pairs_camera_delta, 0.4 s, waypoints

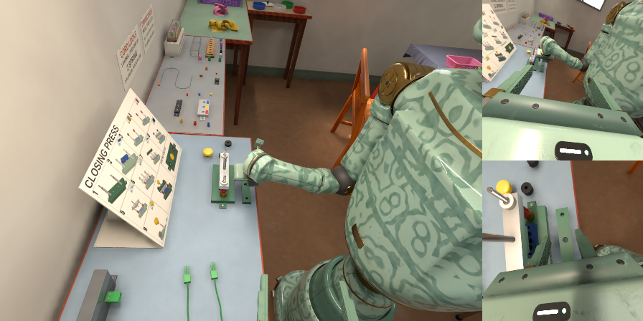R 20 53 922, -14 18 97, 99 -1 14, 48. L 97 199 419, 9 -55 83, 100 6 -6, 110. Base. Camera 738, 10 -71 -70

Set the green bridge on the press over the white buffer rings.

R: position x=-4 y=+30 z=+33 rotation rx=-0.7 ry=+2.5 rz=+2.9 | L: position x=+0 y=+0 z=+0 rotation rx=+0.2 ry=+0.0 rz=+0.0 | base forward=+0 left=+0 turn_left=+0.0
